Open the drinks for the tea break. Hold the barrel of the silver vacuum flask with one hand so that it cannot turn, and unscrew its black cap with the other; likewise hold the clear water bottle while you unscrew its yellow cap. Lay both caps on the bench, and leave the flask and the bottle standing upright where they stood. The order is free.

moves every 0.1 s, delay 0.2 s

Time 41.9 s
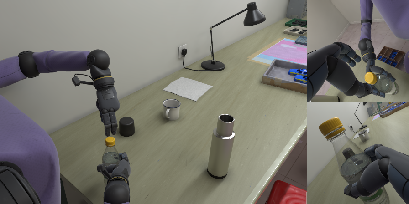C531 R464663424435538566571500571048t517507606i526570607m507570607e476660303 L465623422500600500458500591055t517495606i526425607m507425607e391592469

L501521499500507499500t500499500i500501500m500501500
L501520499501508499500t500492500i500507500m500504500
L500516499501507500500t500502500i500499500m500499500
L499511499500505500500i500499500m500499500
L499507500500504500500
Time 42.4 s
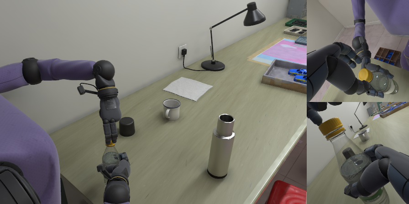C531 R464663424435538566571500571048t517507606i526570607m507570607e476660303 L466633422501600500468500595043t517488606i526430607m507430607e393598467

Rt497532495m500481495 L499503500
hold
hold
hold
Lt500495500i500505500m500505500
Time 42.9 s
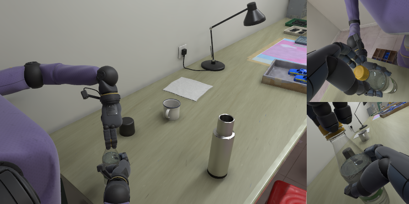C531 R464663424435538566571500571048t517506606i526569607m507570607e476660303 L466637422500600500474500597045t517490606i526429606m507429606e394601466

hold
Lt500495500i500505500m500505500
Lt500496500i500505500m500505500
Lt500496500i500505500m500505500
Lt500496500i500505500m500505500
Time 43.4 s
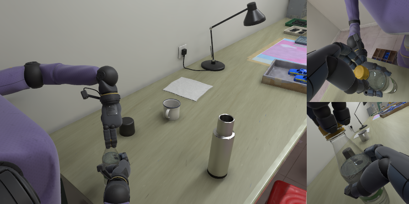C531 R464663424435538566571500571048t517506606i526569607m507569607e476660303 L466637422500600500474500597037t517486606i526434607m507434607e394601466

Lt500496500i500505500m500505500
Rt497532496i500471490m500483496 Lt500496500i500502500m500505500
Lt499500500m500501500
Lt501486496i500510496m500505498
Rm500482496 Lt503471490i500519492m500511496
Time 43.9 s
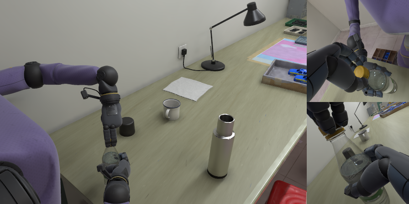C531 R464663424435538566571500571048t517506606i526569607m507569607e476660303 L466637422500600500474500597027t517482606i526440607m507440607e394601466

Lt504462483i500526487m500515495
hold
Lt505463483i500526487m500515495
hold
Lt504468487i500522490m500513496
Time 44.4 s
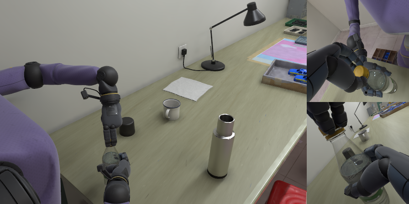C531 R464663424435538566571500571048t517506606i526569607m507569607e477660303 L466637422500600500474500597022t517479605i526441606m507441606e394601466

Lt503473490i500519492m500511497
L498498500500497500500
L498498500500492500500e495496505
L499498500500488500500
L499498500500487500500t504471489i500521491m500512496
L499498499500487500500t506468486i500523489m500514495
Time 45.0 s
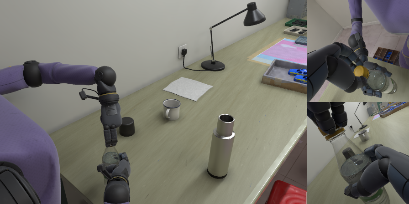C531 R464663424434538566571500571048t517506606i526569607m507569607e477660303 L466637422500600500467500594022t516479605i526441606m507441606e393600467

L499498500500487500500t507464484i500526487m500515494
L499498500500487500500t508463482i500527486m500516494
Rm500484496 L499498500500487500500t510463482
L499498500501486500500
L499498500501486500500
